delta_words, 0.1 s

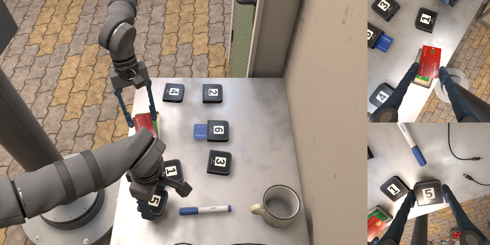R -120 827 340, -3 100 2, -28 1 -96, 68. L -164 811 587, 13 93 -35, -95 1 -32, 53. Camera 1702, -4 82 57, 100 5 0

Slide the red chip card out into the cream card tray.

R left 3 down 21 near 15 tipnear 1 ccw 8 tipright 1 close 9 L right 8 down 17 away 24 tipaway 2 cw 9 tipleft 2 close 6
